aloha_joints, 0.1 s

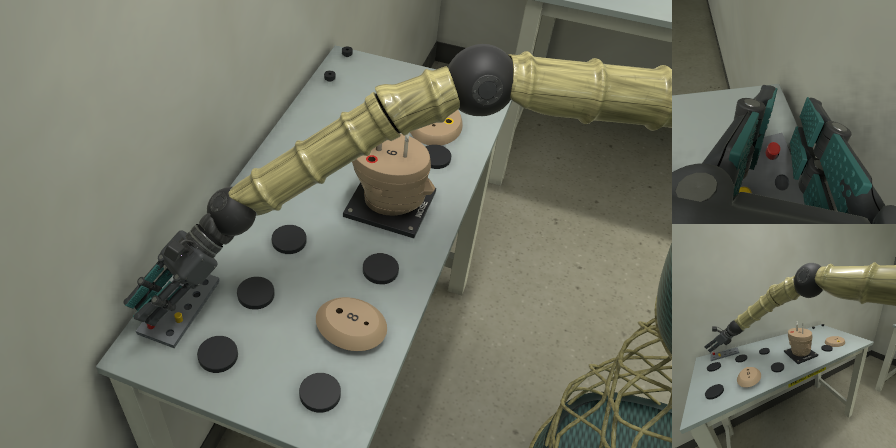R joints 101 -15 23 45 57 -20 87, 1048 299 870, 48 70 -53, 83 -56 0, 26. Torso joints 599. Base. Camera 483 945 1932, 21 -65 -73, -95 -31 0
[1.771, -0.259, 0.403, 0.786, 1.002, -0.358, 1.513, 0.23, 0.599, 0.000, 0.000, 0.000]

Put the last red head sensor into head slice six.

[1.760, -0.261, 0.401, 0.776, 1.001, -0.359, 1.512, 0.18, 0.599, 0.000, 0.000, 0.000]
